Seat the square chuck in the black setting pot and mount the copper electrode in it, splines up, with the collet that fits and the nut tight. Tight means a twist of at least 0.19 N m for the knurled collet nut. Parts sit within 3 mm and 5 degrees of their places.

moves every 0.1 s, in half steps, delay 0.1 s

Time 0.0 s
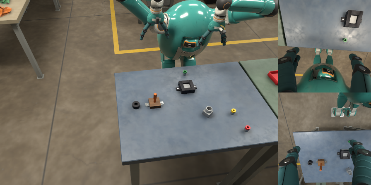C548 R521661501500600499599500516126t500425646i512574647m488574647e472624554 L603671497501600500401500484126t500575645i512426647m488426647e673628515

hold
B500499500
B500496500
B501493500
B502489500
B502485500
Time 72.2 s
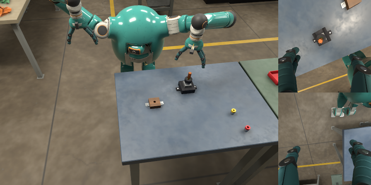C548 R422661490500600499600500506126t500425646i512574647m488574647e379624548 L568677469501600501407501538126t500575645i512426646m488426647e621643515

L494492544
L496496528
hold
hold
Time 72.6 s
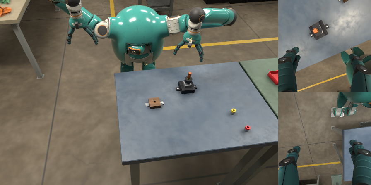C548 R422661490500600499600500506126t500425646i512574647m488574647e379624548 L567676477501600501407501538126t500575645i512426646m488426647e623643518

hold
hold
hold
hold
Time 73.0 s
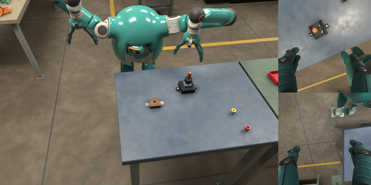C548 R422661490500600499600500506126t500425646i512574647m488574647e379624548 L567676477501600501407501538126t500575645i512426646m488426647e622643518

hold
hold
hold
hold
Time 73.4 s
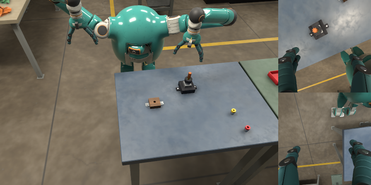C548 R422661490500600499600500506126t500425646i512574647m488574647e379624548 L567676477501600501407501538126t500575645i512426646m488426647e622643518

hold
hold
hold
hold
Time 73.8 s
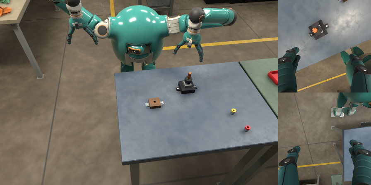C548 R422661490500600499600500506126t500425646i512574647m488574647e379624548 L567676477501600501407501538126t500575645i512426646m488426647e622643518

done
